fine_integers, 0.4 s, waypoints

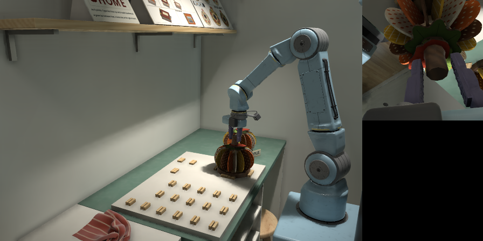R 406 -120 171, 0 0 -100, 90 -43 0, 34. Base. Camera 47 1084 581, 45 -86 -26, -89 -46 0
40625,-11978,17135,26542,16791,-52,3405,0,0,0

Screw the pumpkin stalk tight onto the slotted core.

40531,-12139,17129,25565,18254,-43,3405,-2,14,0
